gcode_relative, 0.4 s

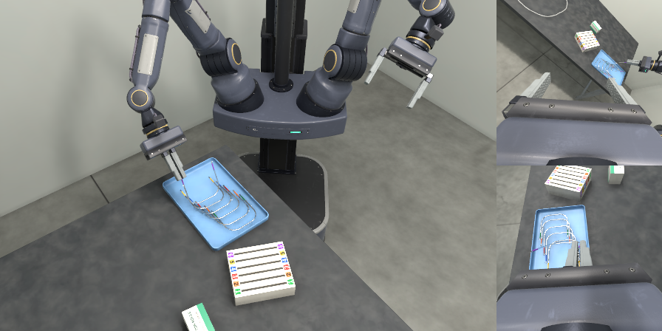R 528 -252 113, 56 49 -67, 66 -75 0, 4. L 388 273 316, 64 -45 -63, -29 -89 34, 110. Camera 1297 12 991, -68 -7 -73, -9 100 -1

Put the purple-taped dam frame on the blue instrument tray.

T1 G91 G1 X-15.7 Y-14.3 Z-27.6 A-1.1 B1.0 C0.6 S20.1
T2 G91 G1 X0.0 Y0.1 Z0.0
